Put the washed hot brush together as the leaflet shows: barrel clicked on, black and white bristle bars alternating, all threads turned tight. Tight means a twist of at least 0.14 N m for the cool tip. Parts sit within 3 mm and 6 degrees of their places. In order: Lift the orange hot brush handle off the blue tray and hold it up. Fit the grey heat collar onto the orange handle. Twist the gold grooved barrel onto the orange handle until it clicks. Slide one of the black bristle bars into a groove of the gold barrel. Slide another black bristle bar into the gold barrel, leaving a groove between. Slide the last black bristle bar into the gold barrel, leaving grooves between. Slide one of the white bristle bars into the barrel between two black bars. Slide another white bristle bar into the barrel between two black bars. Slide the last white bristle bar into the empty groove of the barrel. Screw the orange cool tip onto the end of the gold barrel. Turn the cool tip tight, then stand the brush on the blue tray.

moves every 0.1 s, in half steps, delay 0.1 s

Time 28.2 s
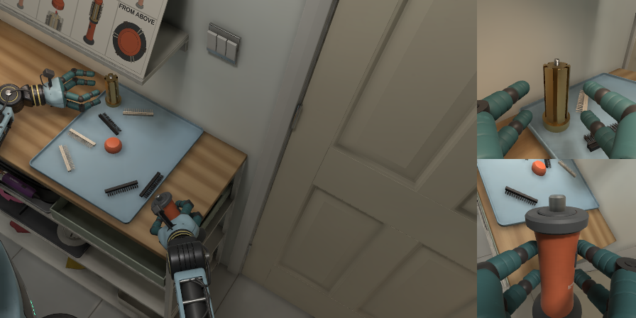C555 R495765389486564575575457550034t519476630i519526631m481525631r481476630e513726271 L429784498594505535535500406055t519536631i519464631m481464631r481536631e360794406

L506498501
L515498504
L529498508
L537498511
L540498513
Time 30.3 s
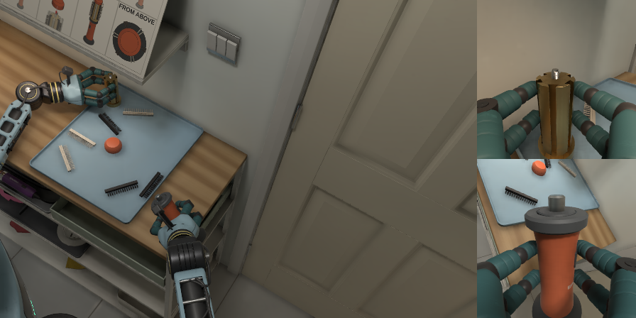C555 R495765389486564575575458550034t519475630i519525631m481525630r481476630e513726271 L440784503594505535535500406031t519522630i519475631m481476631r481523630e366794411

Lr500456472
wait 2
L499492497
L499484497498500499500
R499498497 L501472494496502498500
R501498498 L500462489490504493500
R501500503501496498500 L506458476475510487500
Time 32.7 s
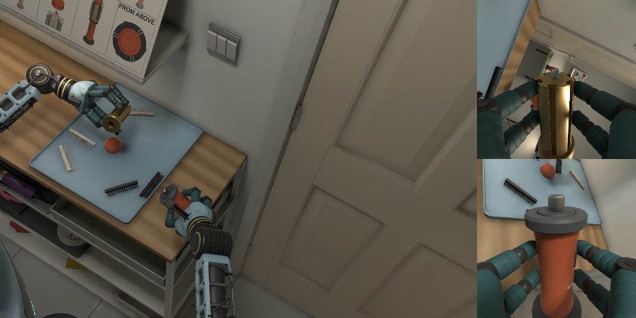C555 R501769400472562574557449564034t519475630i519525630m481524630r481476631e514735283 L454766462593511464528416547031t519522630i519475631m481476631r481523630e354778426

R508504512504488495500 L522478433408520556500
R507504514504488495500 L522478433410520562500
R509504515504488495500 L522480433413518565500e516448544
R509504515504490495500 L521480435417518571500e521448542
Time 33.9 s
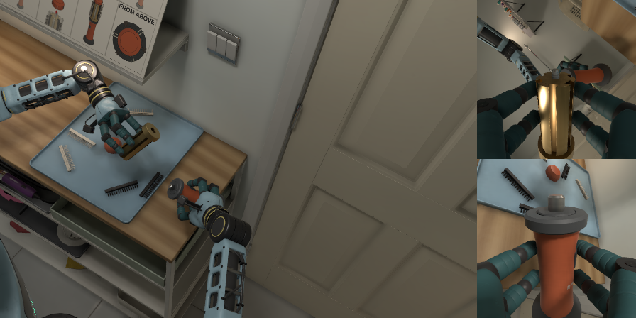C555 R505773409462560571540442571034t519475630i519525630m481524630r481476631e512742294 L466758429554520418541579546031t518522630i519475631m481476631r481523630e369759443

R508504512506490496500 L528480436452514597500
R508504512506490496500 L528480436456514598500
R507502514506490496500 L529482436457512599500
R506502511503490497500 L530484441462512595500
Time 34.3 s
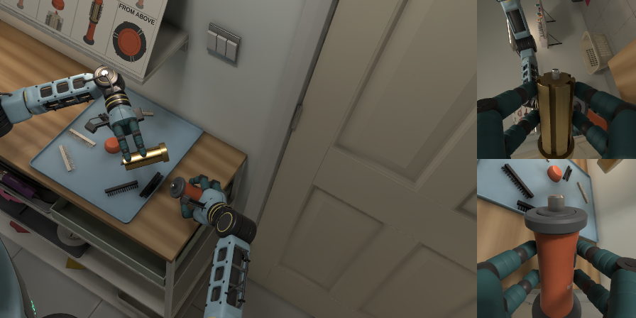C555 R506774411459558570535439571034t519475630i519525630m481524630r481476631e511744298 L471755419535519408491598517031t518522630i519475631m481476631r481523630e382759445

R506502511503492497500 L528486449466512585500
R504500506503494497500 L524488460473510567500
R503500503 L518492473482508547500
R500498500501498498500 L509496484489504526500
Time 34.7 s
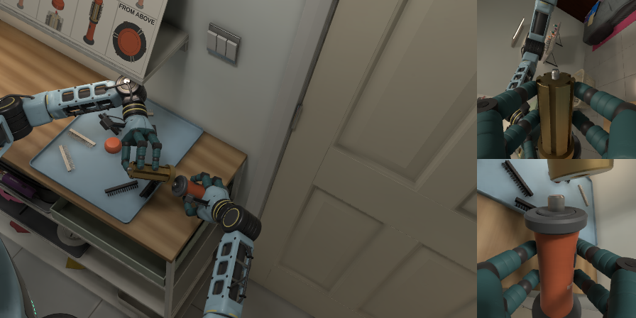C555 R508775413456558569531437572034t519475630i519525630m481524630r481476631e510745302 L476753411521513403448585501031t518522630i519475631m481476631r481523630e392758444

hold
R499496497 L500498496
hold
hold
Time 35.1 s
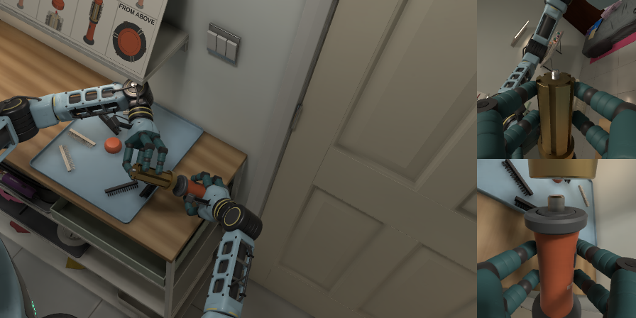C555 R508775414456558569530437572034t519475630i519525630m481524630r481476631e510745302 L477752410518511402441581498031t518522630i519475631m481476631r481523630e393759444

L500504496499498497500
L502510494500496496500
Rt500530487i500454469m500455472r500545473 L505514493498494495500
L509514495
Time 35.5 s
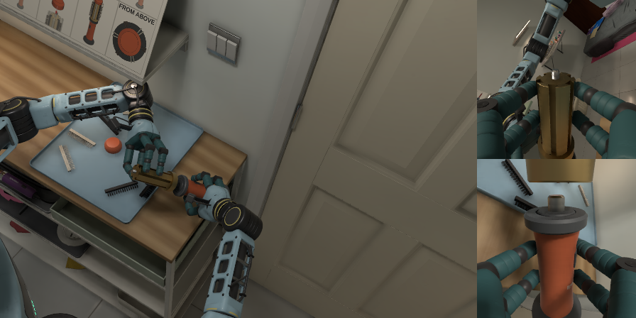C555 R508775414456558569530437572034t519475630i519525630m481524630r481476631e510745302 L477754409520510403443582497031t518522630i519475631m481476631r481523630e393759444

L512512497
L513512499
L513510499
L512508498
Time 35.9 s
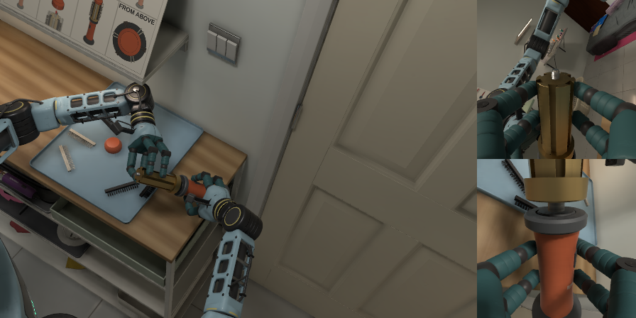C555 R508775414456558569530437572034t519475630i519525630m481524630r481476631e510745302 L480756409521509403443582496031t518522630i519475631m481476631r481523630e394760443

L513508499
L513510501
L514510502
L514512502
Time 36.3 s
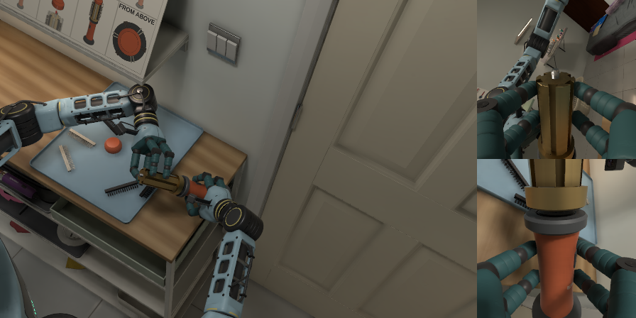C555 R509776414457558569530437572034t518475630i519525630m481524630r481476631e510745302 L481757410521509403443582496031t518522630i519475631m481476631r481523630e396761442

Rt500531485i500454472r500545472 L515512500
L513510499
hold
Lt500470485i500546471m500546471
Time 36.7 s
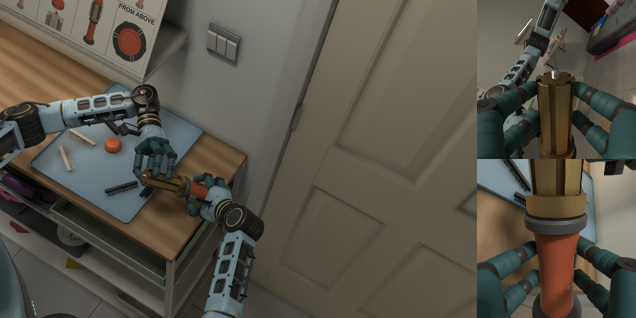C555 R509776414457558569530437572034t518475630i519525630m481524630r481476631e510745302 L483758410521509403444582496031t519522630i519475631m481476631r481523630e398761442

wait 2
L501502498
L498500499
L493496497
L489494495
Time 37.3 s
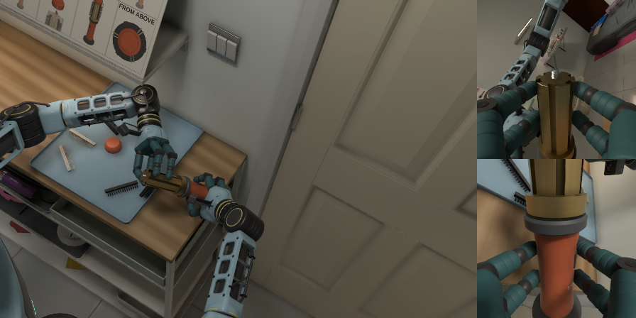C555 R509776414457558569530437572034t518475630i519525630m481524630r481476631e510745302 L482758410521509403444582496031t519522630i519475631m481476631r481523630e397761442

L487492494
L489492495
L493494497
hold
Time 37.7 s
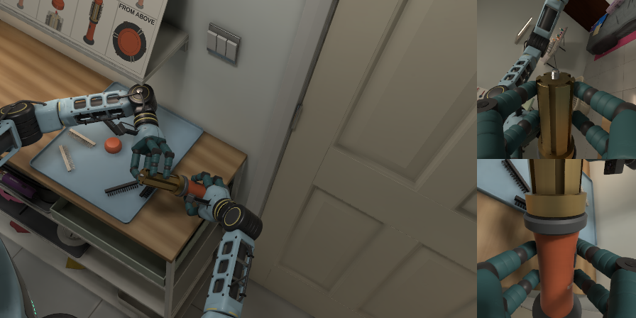C555 R508775414456558569530437572034t518475630i519525630m481524630r481476631e510745302 L481757410522510403443582496031t519522630i519475631m481476631r481523630e395761443

hold
Lt500477490i500537481m500537481r500464482
Lt500492498i500514496m500514496r500487496
Lt500501500i500499500m500499500r500501500
Lt500503500i500497500m500497500r500503500
Lt500504500i500496500m500496500r500505500
Lt500509501i500492500m500492500r500509500
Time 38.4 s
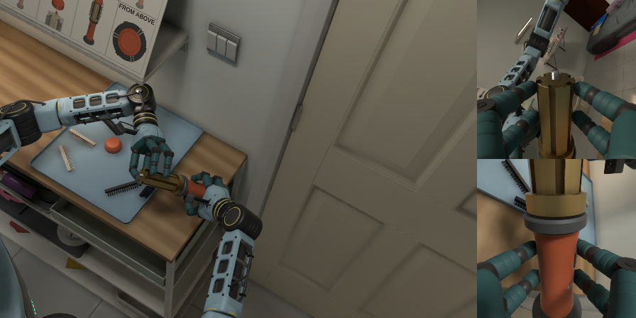C555 R508775414456558569530437572034t518475630i519525630m481524630r481476631e510745302 L481757410521510403443582496038t519526630i519472631m481472631r481527630e395760443

L497498497t500509501
Lt500506501i500496500m500495500
Lm500498500
Lr500501501
hold
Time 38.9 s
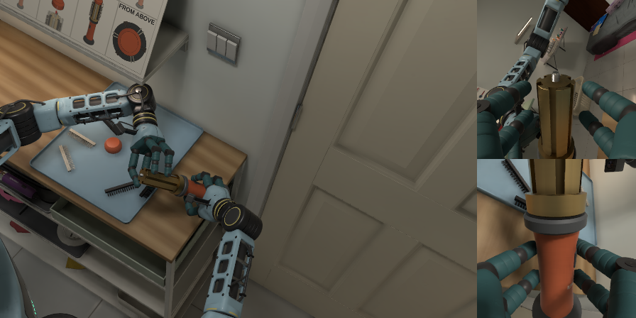C555 R508775414456558569530437572034t518475630i519525630m481524630r481476631e510745302 L480757410521510403443582496052t519535631i519466631m481466631r481535631e395760443

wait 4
L498498499
L498498506
L492496525
L488494543
L486492553
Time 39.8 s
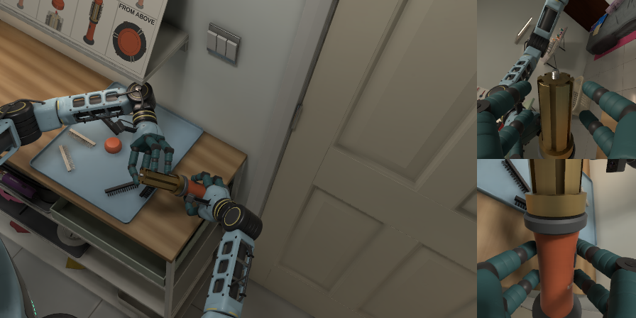C555 R508775414456558569530437572034t518475630i519525630m481524630r481476631e510745302 L480756413522510403443582496052t519535631i519466631m481466631r481535631e395760443

L488492549
L491494531
hold
L497498501
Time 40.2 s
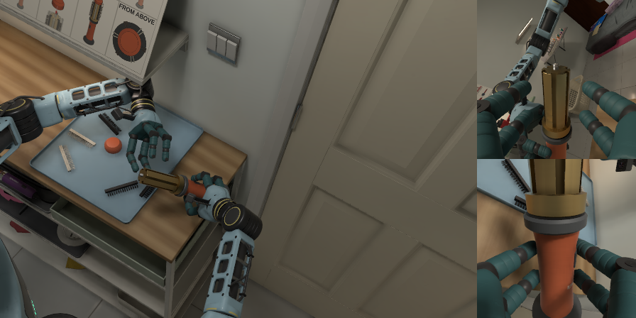C555 R508775414456558569530437572034t518475630i519525630m481524630r481476631e510745302 L478755420521510403443582496052t519535631i519466631m481466631r481535631e396758444

hold
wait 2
Lt500504501i500495501m500495501r500505501
Lt500515502i500485502m500485502r500515502
Lt500522501i500475501m500475501r500525501
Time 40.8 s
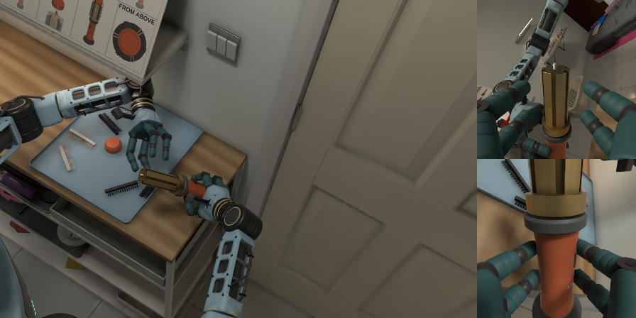C555 R508775414456558569530437572034t518475630i519525630m481524630r481476631e510745302 L478755420521510403443582496063t519540632i519461632m481461632r481540633e396758444

Lt500525499i500474499m500474499r500526499
Lt500517498i500481498m500481498
Lm500490498
Lt500503499
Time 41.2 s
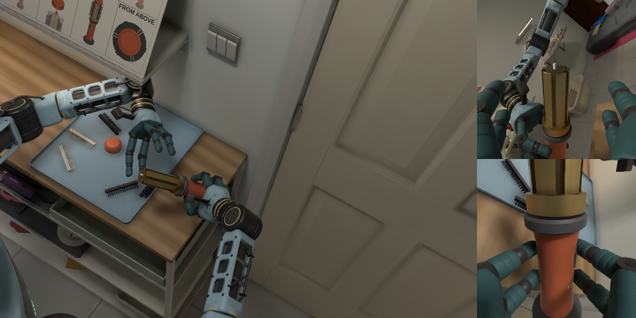C555 R508775414456558569530437572034t518475630i519525630m481524630r481476631e510745302 L478755420521510403443582496111t519565631i519435631m481435632r481564632e396758444

Lr500502499
L497500497t500495500i500506500m500505500r500495499
L494506499t500488500i500512500m500512500r500489500
L488516502502500501500t500488500i500512500m500512500r500489500
L478530506507502503500t500489500i500511500m500511500r500489500
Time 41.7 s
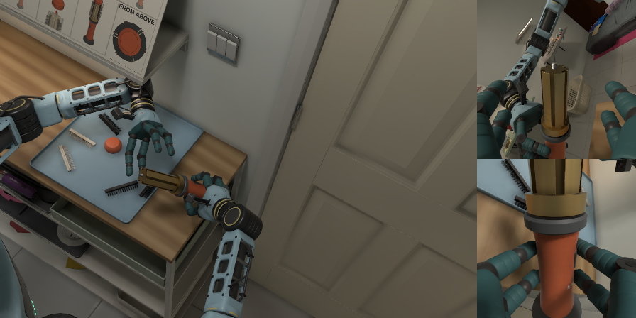C555 R508775414456558569530437572034t518475630i519525630m481524630r481476631e510745302 L477757421522510403443582496094t519555631i519444631m481444632r481556632e395758444

L471544507515502504500t500489499i500511499m500511499r500490499
L466552509526504505500t500489494i500511496m500511497r500490498
L464556508535504504500t500488487i500512489m500511490r500489491
L466554507540506502500t500484483i500518482m500516483r500486485
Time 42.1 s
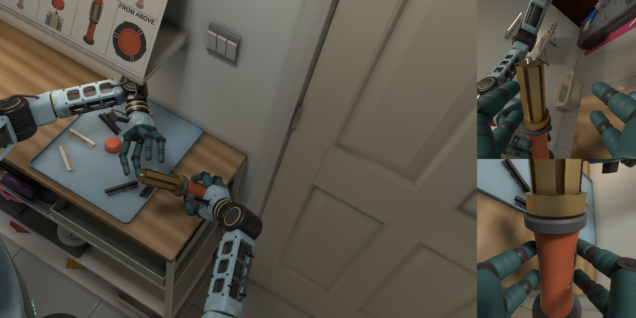C555 R508775414456558569530437572034t518475630i519525630m481524630r481476631e510745302 L472765422520522404441581507066t519540625i519458627m481457628r481544629e391758445

L469548506543506501500t500487486i500515484m500515484r500484483
L472542503546508500500t500490490i500511488m500512487r500487486
L475538502546510500500t500497497i500507493m500509492r500491491
L477536503546510500500t500497498i500502498m500502497r500497497
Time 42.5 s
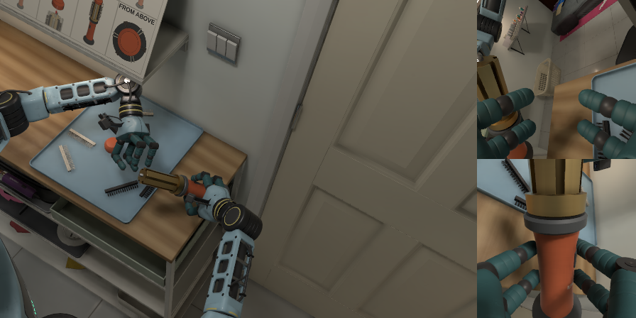C555 R508775414456558569530437572034t518475630i519525630m481524630r481476631e510745302 L467774424516546412441576529036t519526610i519474611m481474611r481527612e387755446

L478534501545510502500i500503498m500502498r500498498
L478534501545510502500m500502499r500497499
L478532499544510499500t500493496i500512494m500512494r500488494
L480530500544512499500t500497498i500504498m500503498r500497498
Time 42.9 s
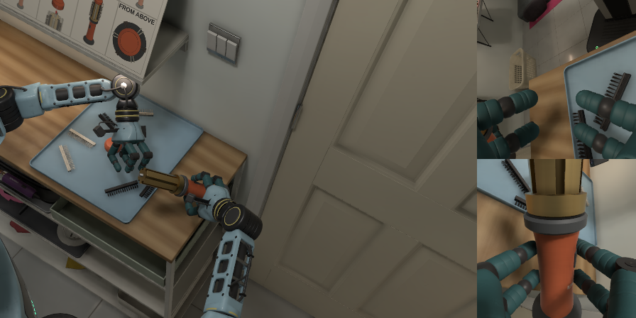C555 R508775414456558569530437572034t518475630i519525630m481524630r481476631e510745302 L464780425510567426443565550028t519523609i519478608m481478609r481522609e384752447

L481530498544512499500t500501500i500498500m500498500r500502500
L481528498543512501500t500503502i500495502m500495502
L482528497543512501500i500496502
L482526497543512501500
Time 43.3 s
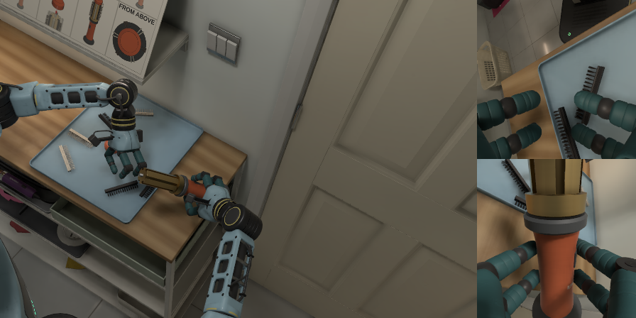C555 R508775414456558569530437572034t518475630i519525630m481524630r481476631e510745302 L461786425506583444447550569029t519523609i519477609m481477609r481523609e382750447

L482526497545512502500
L482526497545512502500
L484526497543512501500
L484526497543512501500
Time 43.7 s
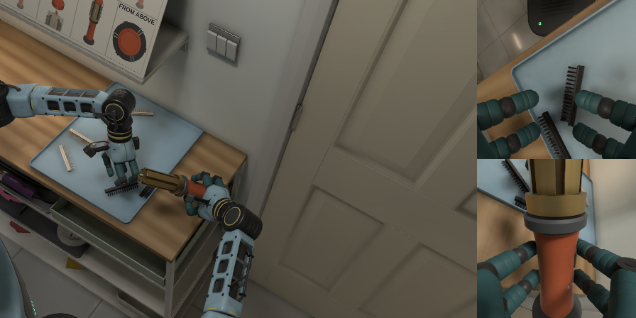C555 R508775414456558569530437572034t518475630i519525630m481524630r481476631e510745302 L458791426501594467452529582030t519523609i519477609m481477609r481524609e381749448

L485524496543510501500
L485522496541508500500
L486518496538508499500
L491512496529506497500
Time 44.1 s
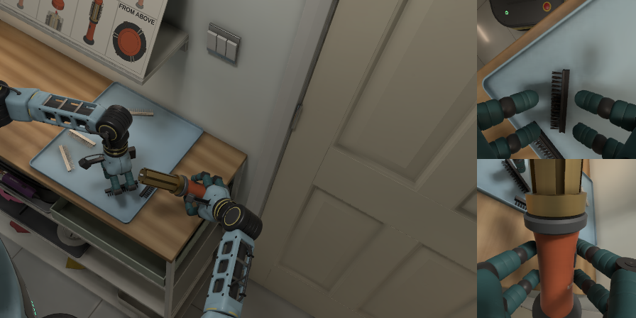C555 R508775414456558569530437572034t518475630i519525630m481524630r481476631e510745302 L455796426499600490456508590030t519523609i519477609m481477609r481524609e381749448

L493506495521504496500
L495502496
hold
hold
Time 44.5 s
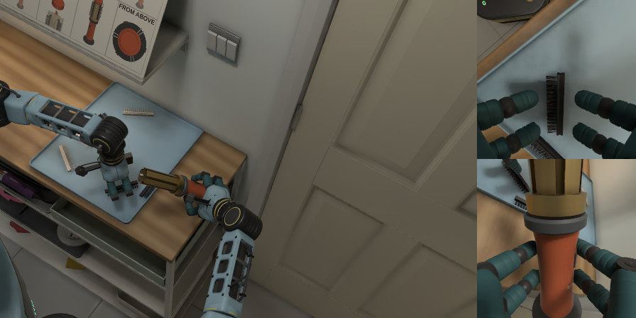C555 R508775414456558569530437572034t518475630i519525630m481524630r481476631e510745302 L455797426501600500458501591030t519523609i519477609m481477609r481524609e381749448

hold
L498510495
L497520492501500503500
L496532489
L497536492
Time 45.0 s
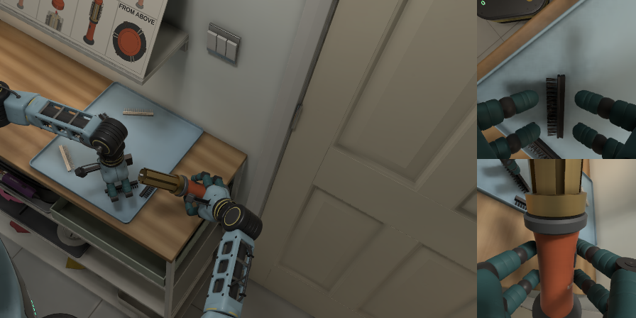C555 R508775414456558569530437572034t518475630i519525630m481524630r481476631e510745302 L454799425500600500458500591030t519523609i519477609m481477609r481524609e381750448

L496534494
L497526497
L497516497
hold
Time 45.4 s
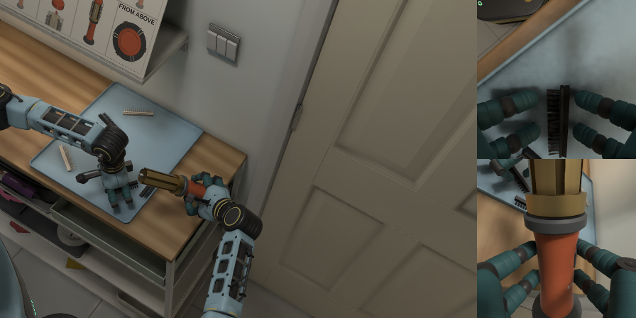C555 R508775414456558569530437572034t518475630i519525630m481524630r481476631e510745302 L454804425499600500458500591030t519523609i519477609m481477609r481524609e381752447

hold
Lt500495500i500505500m500505500r500495500
hold
Lt500495500
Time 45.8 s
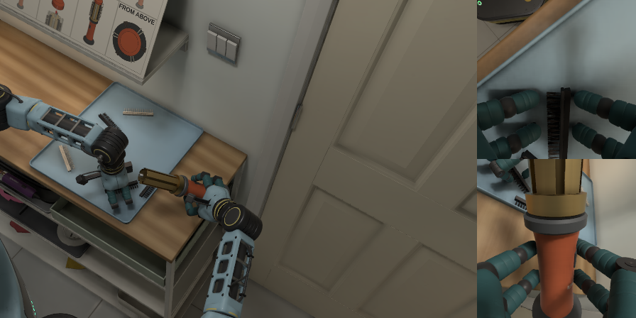C555 R508775414456558569530437572034t518475630i519525630m481524630r481476631e510745302 L454805425500600500458500591024t519520609i519480609m481480609r481521609e381752447

Lt500495500i500505500m500505500r500495500
Lt500495500i500505500r500495500
Lt500497500i500502500m500505500
Lt500500499m500501499r500499499
Lt500498499i500504498m500503498r500497498
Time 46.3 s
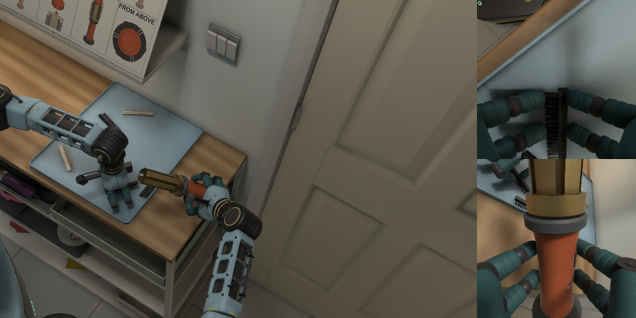C555 R508775414456558569530437572034t518475630i519525630m481524630r481476631e510745302 L454805425500600500458500591017t519516608i519483608m481483608r481517608e381752447

Lt500497498i500505497m500504497r500496497
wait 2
L499496497
L499488497
R501500492497502501500 L503476499503500497500
R506502487496504500500 L507466499506504496500
R515510474491514496500e509482478 L520462500515514491500
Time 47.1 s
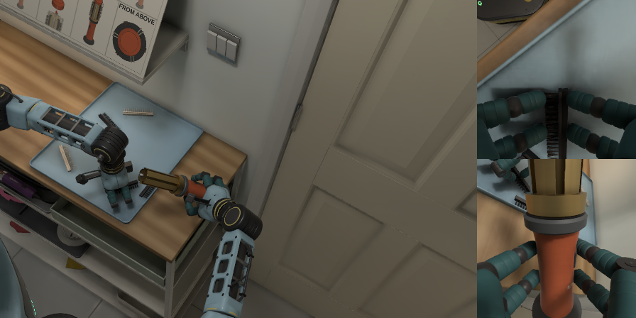C555 R508775413456558569530438572034t518475630i519525630m481524630r481476631e510745302 L454803425500600501458499591017t519516608i519483608m481484608r481517608e381751447

R529516462486526492500 L532464501523528488500
R541520450483540484500 L546470504531544483500
R547522442482550475500 L555476504537556481500
R547518442488558467500 L559480506539564484500
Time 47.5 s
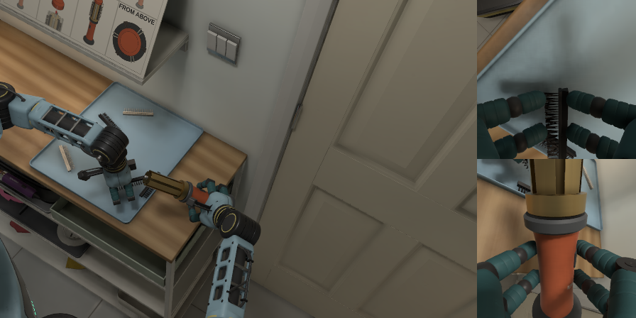C555 R514779408472566569538441571034t518475630i519525630m481524630r481476631e513739293 L460797426508599513474489596017t519516608i519483608m481484608r481517608e386750447

R543512445492560462500 L559480506540568487500
R539508449498558460500 L558480507541570491500
R535506454501556457500 L557480509541570496500
R533504460504556456500 L556478511541570500500
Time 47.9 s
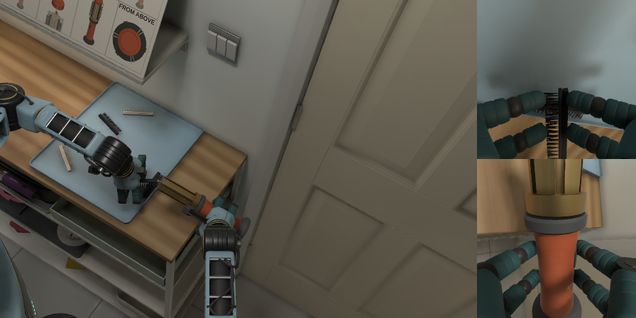C555 R523782399512571569547435559034t518475630i519525630m481524630r481476631e513728285 L471794428523593529511468594017t519516608i519483608m481484608r481517608e391750447

R530502465509556454500 L557476514540568502500
R529498469514556452500 L558472516541566505500
R524494473519554451500 L558470516538564508500
R518490479523550456500 L557466520533558510500
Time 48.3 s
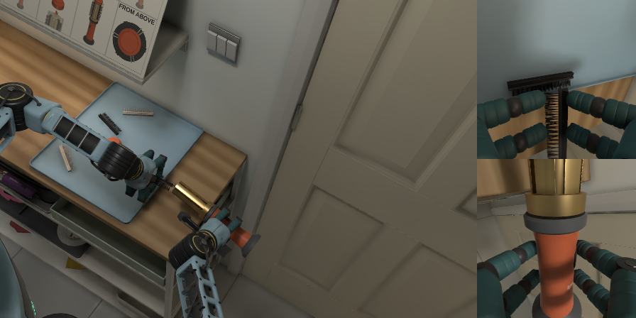C555 R529783393551560562544420541034t518475630i519525630m481524630r481476631e514731286 L481790431534586538546449573016t519516608i519483608m481484608r481517608e396748447

R509488484526542459500 L554464521524550510500
R502488490522532468500e496532535 L543468521514536508500
R498490495518520477500e495520533 L532474516508522508500
R496492498510512487500 L516482509503512503500
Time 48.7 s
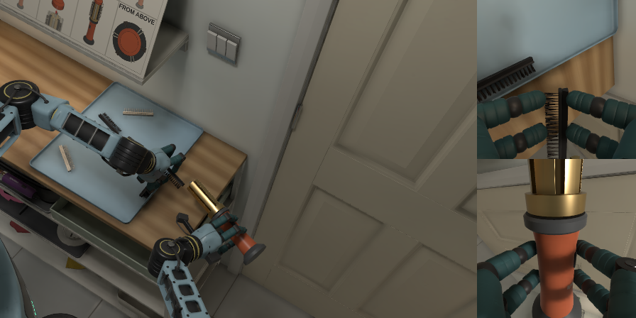C555 R532782391575538554533408520034t518475630i519525630m481524630r481476631e513737292 L490785435539583539566445551017t519516608i519483608m481484608r481517608e400745446

R496494498505506493500 L507490505
hold
hold
hold
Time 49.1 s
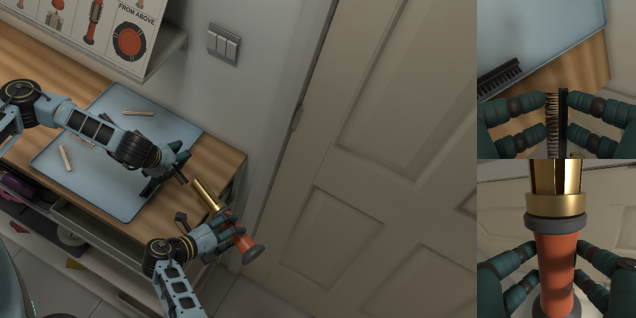C555 R531781391578534553530406516034t518475630i519525630m481524630r481476631e513738293 L491783436539584538569446548017t519516608i519483608m481484608r481517608e400744446

L501500492500498500500
L506500487501498503500
L508500482
L511498481
